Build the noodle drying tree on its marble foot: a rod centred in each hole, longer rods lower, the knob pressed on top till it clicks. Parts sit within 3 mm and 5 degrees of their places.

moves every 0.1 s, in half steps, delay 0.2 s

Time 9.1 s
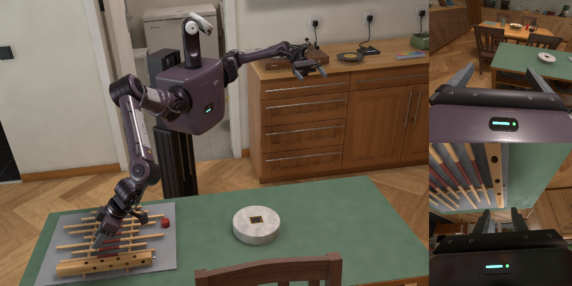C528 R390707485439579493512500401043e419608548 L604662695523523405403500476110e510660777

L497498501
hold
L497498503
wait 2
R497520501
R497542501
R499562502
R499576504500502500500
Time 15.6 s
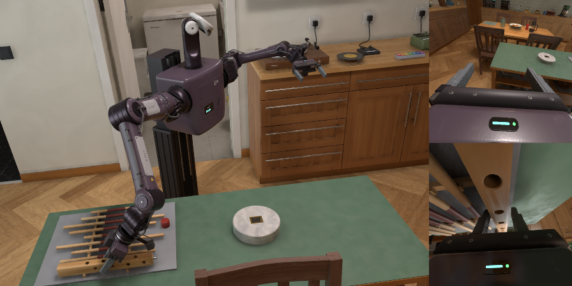C528 R390735485439578489511494401043e417625541 L604662695523523405403500476110e510660777

R500498500500500500460
R499498502500500500460
R497498501500500500460
hold
hold
R499500502500500500468
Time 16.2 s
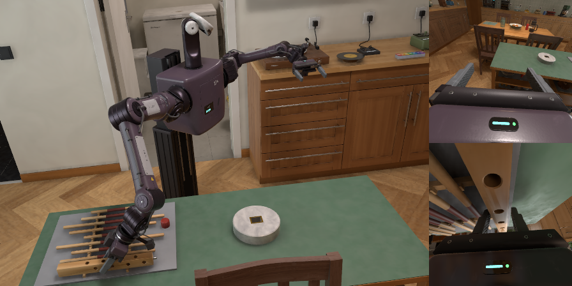C528 R390734485439578488511494401039e417625541 L604662695523523405403500476110e510660777

hold
hold
R499488502
R500468500
R506440502499500497500
R518416508501500492500
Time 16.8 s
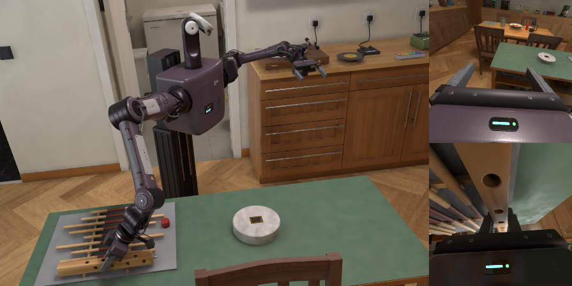C528 R390733485439578489511494401026e417624541 L604662695523523406403500476110e510660777

R544412519503500484500
R575422529504500474500
R597436537505500466500
R611450539506500462500
R617458541507498460500
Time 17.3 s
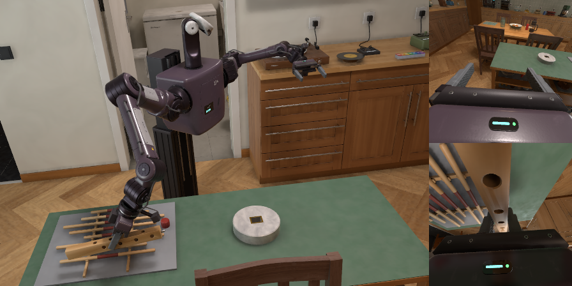C528 R403713489452587490511494401026e416608550 L604662695523523405403500476110e510660777

R619460542507498460500
R621462541506498458500
R621464541506498458500
R623464541508498458500
R623466541508498456500e458530505
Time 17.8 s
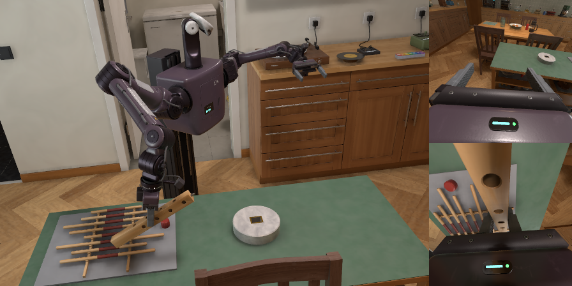C528 R435702500488599494510495401026e407601561 L604662695523523405403500476110e510660777

R625468542506500456500
R625468544506500456500
R625470544506498456500
R625472544506498456500
R625474542506498456500
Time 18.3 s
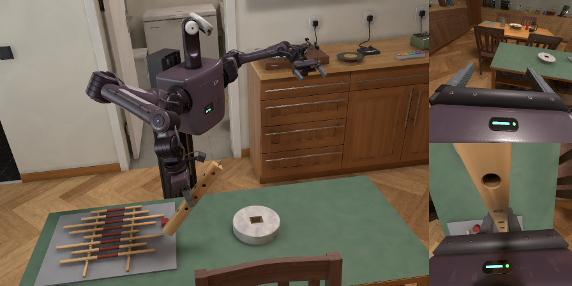C528 R469693511527596500509497400026e396609563 L604662695523523405403500476110e510660777

R625474542506498456500
R625476544506498456500
R623478543506498456500
R613490540505498460500
R594506534505498466500
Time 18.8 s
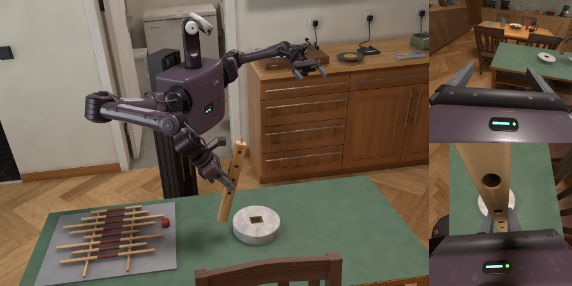C528 R503687523563578506510499401026e392624556 L604662695523523405403500476110e510660777

R564522522504500474500
R530532510
R507528504
hold
R498502499
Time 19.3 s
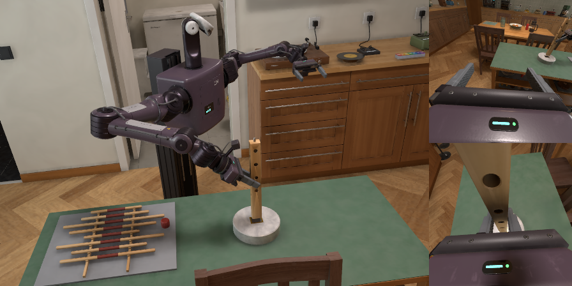C528 R521692529578562509511500401026e395635549 L604662695523523405403500476110e510660777

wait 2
R497498501
hold
R497502501
R496508501501500498500
R496510501
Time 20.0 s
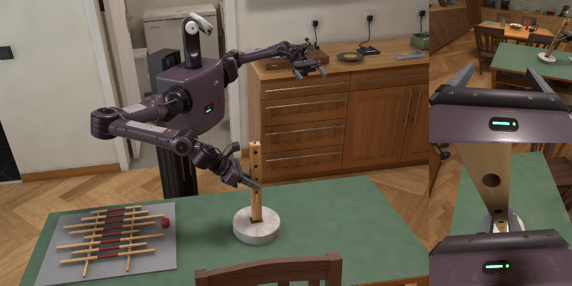C528 R521693529578562509511500401026e396636549 L604662695523523405403500476110e510660777

R497508501
R497508501
R497510501
R497510501
R497516501
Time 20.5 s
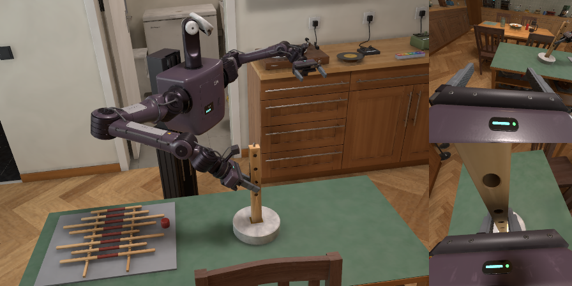C528 R521696529578561509511500401026e396636549 L604662695523523405403500476110e510660777

R500512500
R497508501
R497506501
R497508501
R499510502
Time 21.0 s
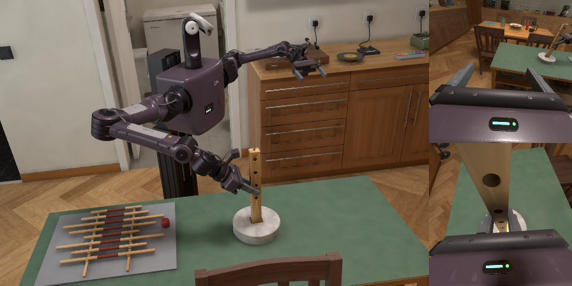C528 R520699529578561509511500401026e396637548 L604662695523523405403500476110e510660777

R500510500
R498508499
R497508501
R497508501
R499510502
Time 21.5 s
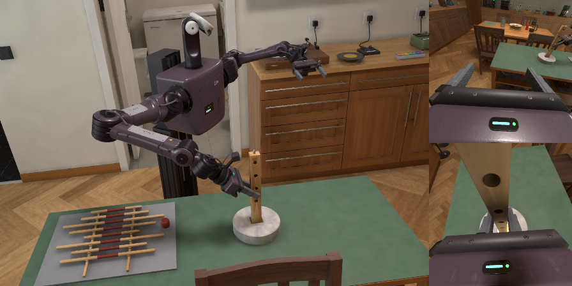C528 R521702529578561509511500401026e397637548 L604662695523523405403500476110e510660777

R499508502
R497502501
hold
hold
R498502499500500500510
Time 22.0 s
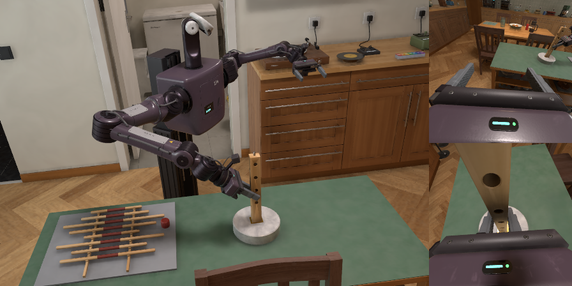C528 R521704529578561509511500401026e397638547 L604662695523523405403500476110e510660777

hold
hold
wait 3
R496498501
R483494501
R467490497
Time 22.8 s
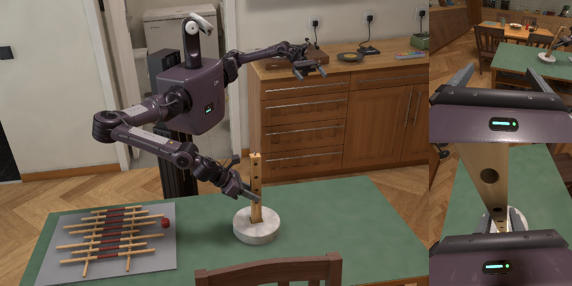C528 R521704529578561509511500401036e397638547 L604662695523523405403500476110e510660777

R449486494
R439484494
R435484493
R439486494
R453488497
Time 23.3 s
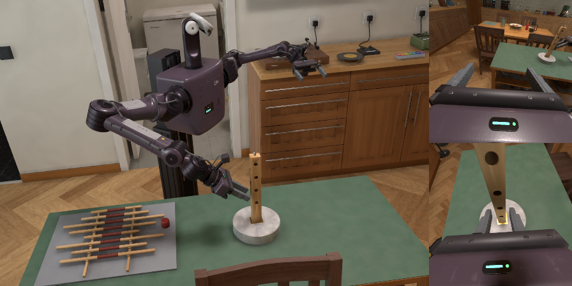C528 R511702528578561509511500401036e392629554 L604662695523523405403500476110e510660777

R466492495
R482496498
R494498500
hold
hold
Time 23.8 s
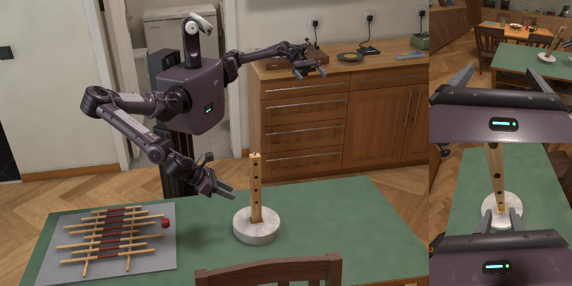C528 R499699527578561509511500401036e388621561 L604662695523523405403500476110e510660777

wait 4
R496500499
hold
hold
hold
B500500497
B498498490
B496496479
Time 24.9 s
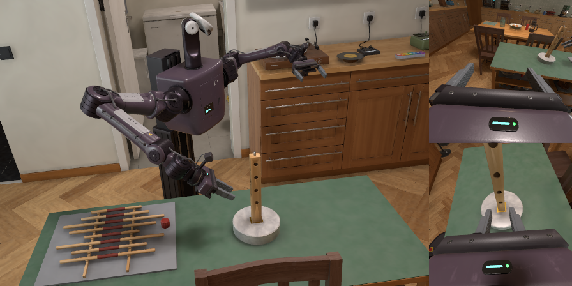C528 R499699526578561509511500401036e388621561 L604662695523523405403500476110e510660777

R496498501 B494494467
B492493457
B490491448
B489490440
B488489433
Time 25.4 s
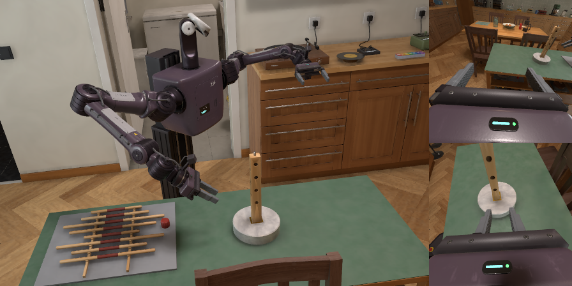C528 R482699522579562501501500400036e375621568 L603662680514523404401500485110e517660771

B487489428
B486488424
B486488422
B486488422
B486488424
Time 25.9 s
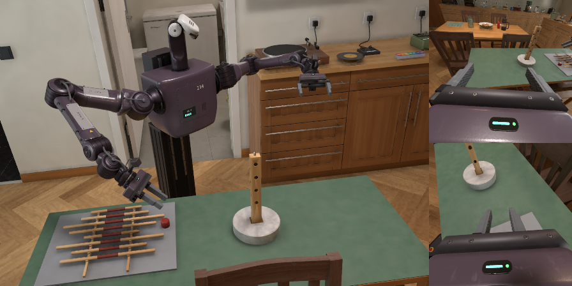C528 R436699519577561481476500403036e344621591 L593662641489523403401500511110e533660750

B486488428
B487489432
B489490439
B491491446
B492493455
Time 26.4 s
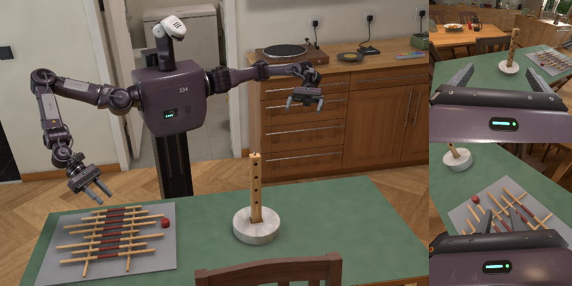C528 R385699530568561460449500414036e318621624 L570662603462523410408500539110e544660724

B494494465
B496496476
B498498488
hold
hold
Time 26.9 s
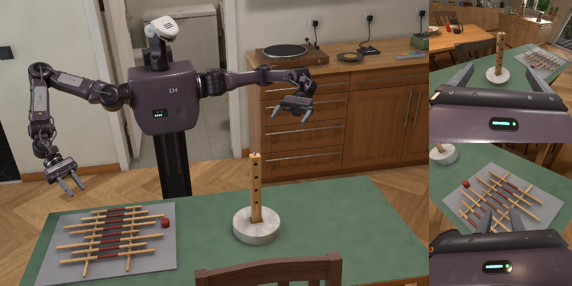C528 R359699542561561450436500423036e308621646 L553662584448523417415500553110e547660709

hold
hold
hold
R507506485501494496490
R515514467501488492500
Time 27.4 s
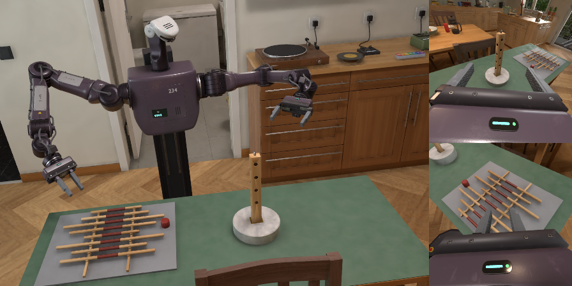C528 R359699542561561450436500423036e307621646 L553662584448523418415500553110e547660708

R523524449502482488500
R529530438504476489500
R531532439503472491500
R527530444502472494500
R523530449503474499500e524634409
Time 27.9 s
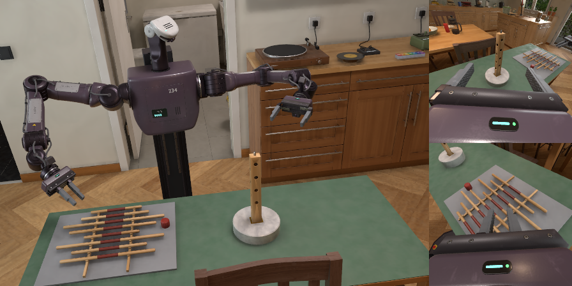C528 R364704531572557460447506415026e304634632 L553662584448523418415500553110e547660708

R525530458501472504500
R529528463499466510500
R527530475499464515500
R523526480498466518500e566490404
R515524488497470522500e555468424
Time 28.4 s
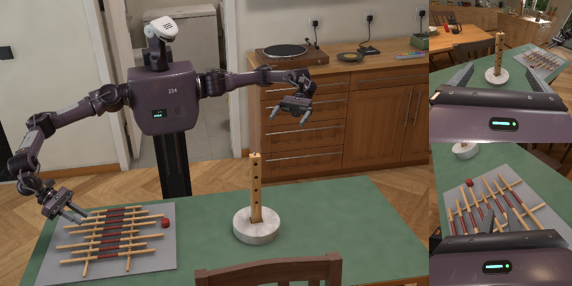C528 R371713517580558482473507404026e312664606 L553662584448523418415500553110e547660708

R508520494496472526500e550464439
R506520500494474525500e542472451
R504516501494478523500e535474465
R501512504496482520500e527480477
R501508504495486515500e516482484
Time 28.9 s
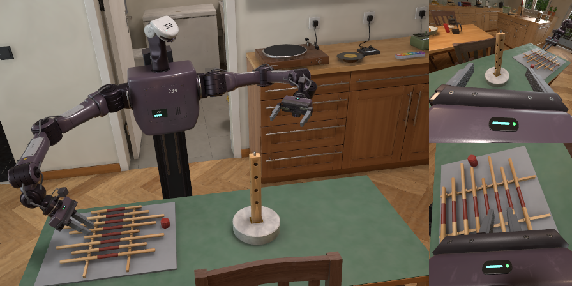C528 R375720514569572502501502400026e326658587 L553662584448523418415500553110e547660708

hold
hold
hold
R503516503
R509536505502500501500e508504494
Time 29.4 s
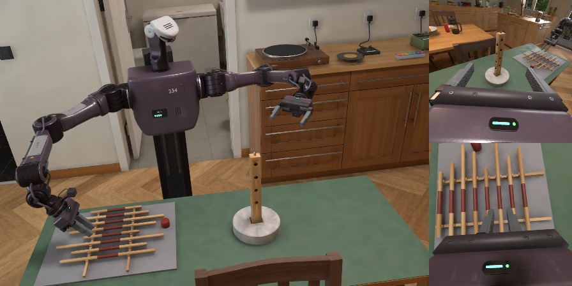C528 R376722514560580506511499401026e329655584 L553662584448523418415500553110e547660708

R513552506e508502494
R511554504e508504494
R505548504e508506494
R501536503e508504494
R499520502
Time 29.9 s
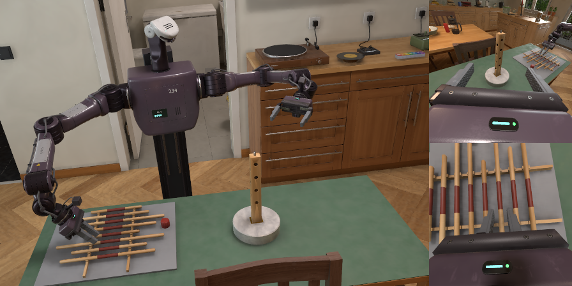C528 R378732515560580507511501401026e330656583 L553662584448523418415500553110e547660708

R499506502499500502500
hold
hold
R499498504500500500474
hold
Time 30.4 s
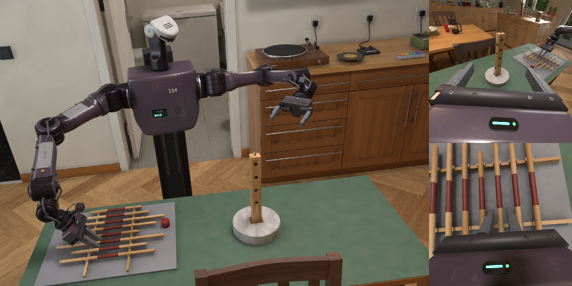C528 R378737515559580507511501401026e331656582 L553662584448523418415500553110e547660708

R497498501
hold
hold
hold
R499496502
R499476502
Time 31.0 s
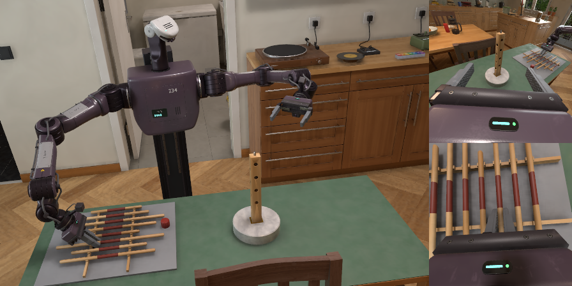C528 R378737515559580507511501401010e331656582 L553662584448523418415500553110e547660708

R506454502498500499500
R532442504496500499500e487472508
R563438508494500498500e488474511
R592446510490500499500
R608458511485500499500
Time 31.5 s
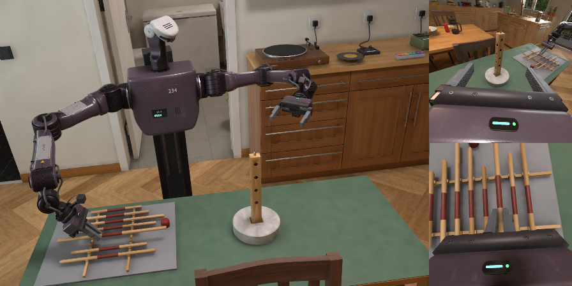C528 R383728515560580505511499401010e329652584 L553662584448523418415500553110e547660708

R616468512485500499500
R618472512488500498500
R620476513488500498500
R618482512490500499500
R618490512490500499500
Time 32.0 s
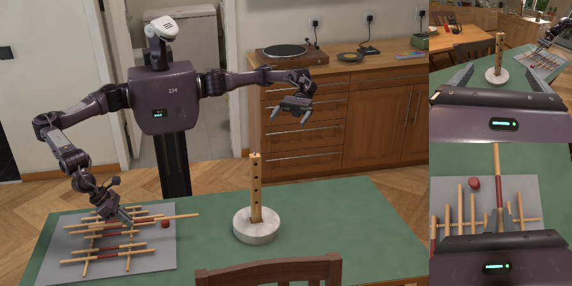C528 R414718518560580496511487401010e329651583 L553662584448523418415500553110e547660708

R618496514492500499500
R607498515494500498500
R591498512496500499500
R566500510
R546498507
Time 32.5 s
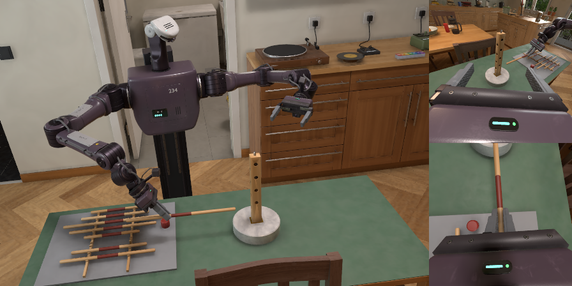C528 R446716520560579490511480403010e343654574 L553662584448523418415500553110e547660708

R522498503
hold
hold
hold
hold
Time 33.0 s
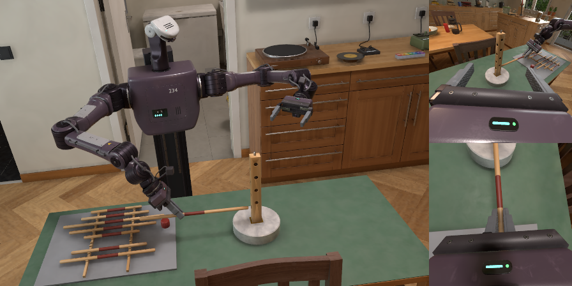C528 R454716521560579490511480403010e351654571 L553662584448523418415500553110e547660709

R501500503498498499500
R505500504499498497500
R509500503
R509500503
R509500503
R508500503
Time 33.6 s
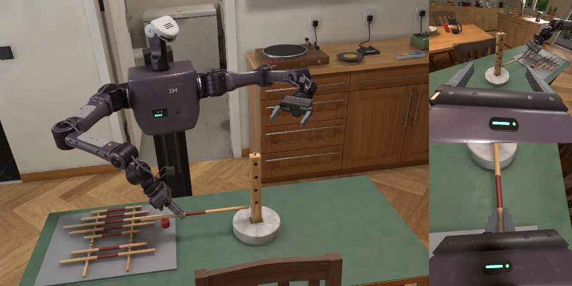C528 R456717521561579490511479403010e352655571 L553662584448523418415500553110e547660709

R508498503
R508498503
hold
hold
hold
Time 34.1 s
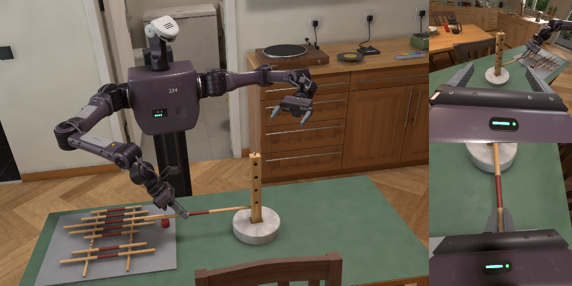C528 R459717522561579490511479403010e354655570 L553662584448523418415500553110e547660708

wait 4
R515498505
R540498507
R564498509
R580498512
R590498513
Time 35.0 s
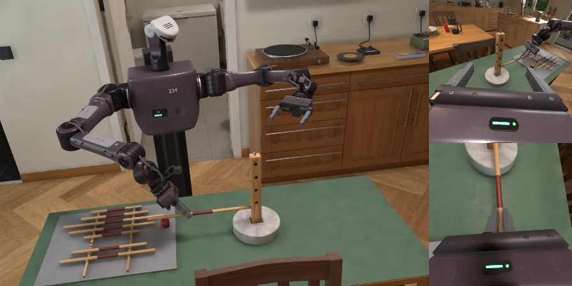C528 R463717522561579490511479403010e358655569 L553662584448523418415500553110e547660709

R593500512
R595500513
R594498515
R588498515
R577498511
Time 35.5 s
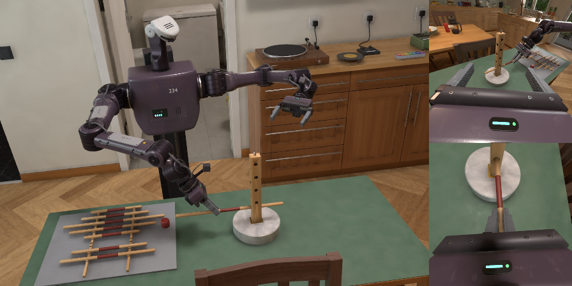C528 R488717525561579491512479403010e380655567 L553662584448523418415500553110e547660709

R558498509
R538498506
R518498504
hold
hold
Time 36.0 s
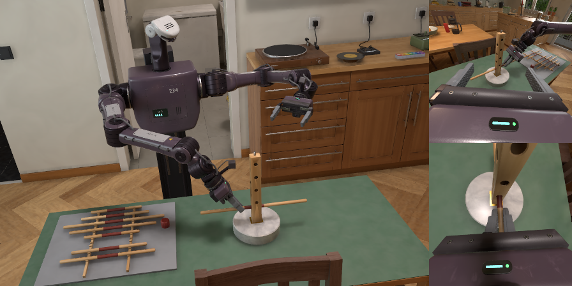C528 R508717527561579490511479403010e399654570 L553662584448523418415500553110e547660709

hold
R497498503500500500516
hold
hold
hold
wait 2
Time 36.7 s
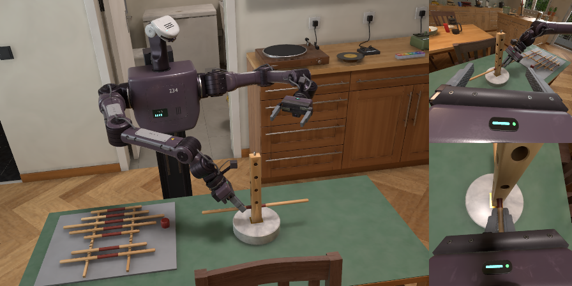C528 R508717527561579490511479403013e400654570 L553662584448523418415500553110e547660709

R495494503
R484478503
R469460504
R444450509
R418450511502500501500
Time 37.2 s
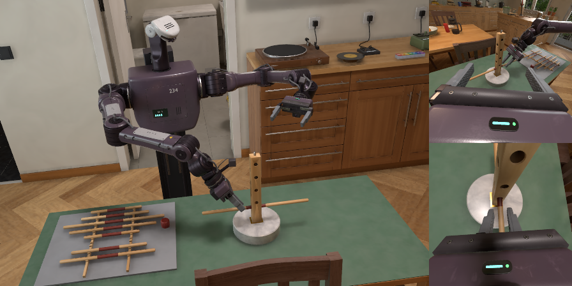C528 R506714528561579490511479403026e398653570 L553662584448523418415500553110e547660709

R395468511504500501500
R377492514505500504500
R371504514507500504500
R371508514508500503500
R373510514508500503500
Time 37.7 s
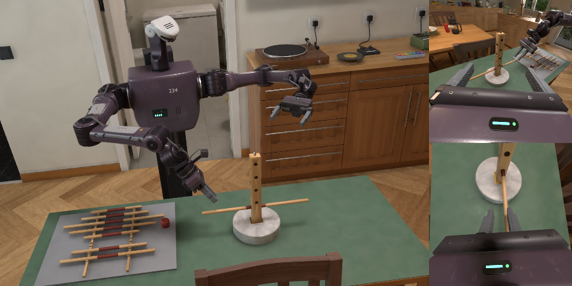C528 R480707530559580491511481402026e374650566 L553662584448523418415500553110e547660709

R371510514507500504500
R371508514507498504500
R371510514507500504500
R371510514507500504500
R369510513508500503500
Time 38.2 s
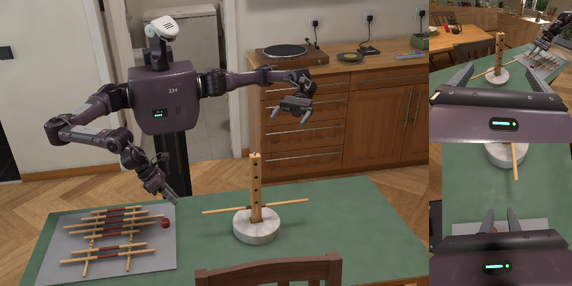C528 R446709534557582496511487401026e344652574 L553662584448523418415500553110e547660708

R371510514508500503500
R371510514507500504500e435486554
R372508512507500504500e446488556
R373508512507500504500e454492554
R375512513507500504500e459498547
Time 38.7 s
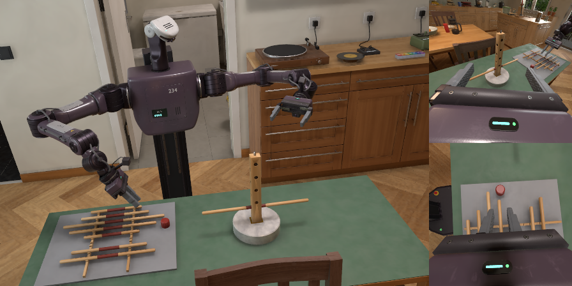C528 R410712537554584500511494401026e323650589 L553662584448523418415500553110e547660708

R380516511505500504500e466500544
R393528511506500502500
R413536509504500501500
R437538506
R460532506
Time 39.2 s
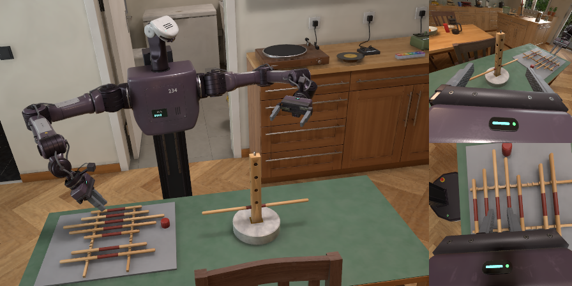C528 R379717540552585505511499401026e312650604 L553662584448523418415500553110e547660708

R482518503
R495506503
hold
hold
hold
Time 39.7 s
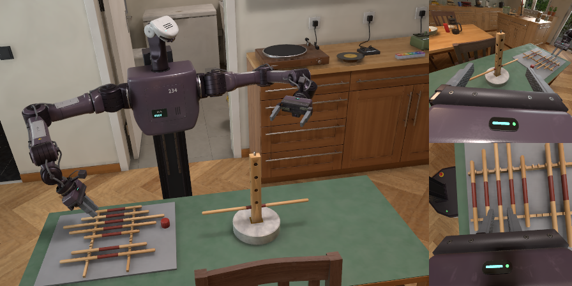C528 R372723541552585505511499401026e310651607 L553662584448523418415500553110e547660708

hold
R502498501
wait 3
R506516502502500501500
R511534504
R511548504
R509556503
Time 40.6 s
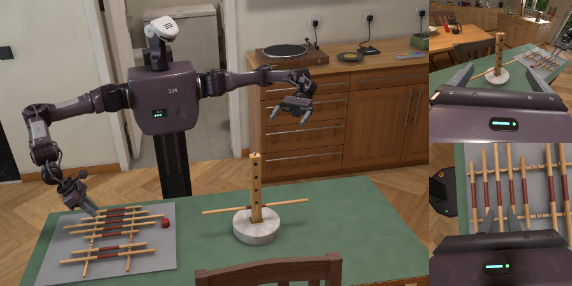C528 R373724541551586506511500401026e311651606 L553662584448523418415500553110e547660708

R505550504
R501536503
R499518502
hold
hold
